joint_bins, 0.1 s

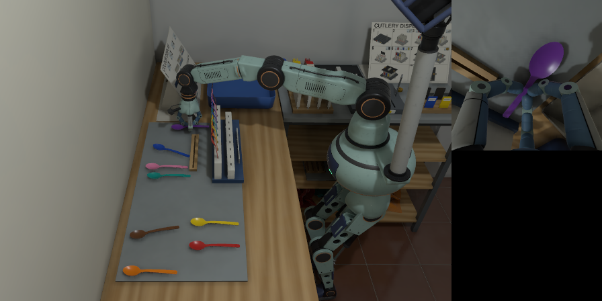R joints 16 72 31 4 72 65, 670 -184 868, 0 5 -100, 14 -99 -5, 7, tips 0 -14 132, 8 5 131, -8 6 131. Torso joints 303. Base. Camera 531 1266 1973, -1 -76 -65, -100 0 2

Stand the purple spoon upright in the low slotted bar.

128 126 129 128 129 128 0 128 128 127 129 128 128 127 127 128 128 128 128 128
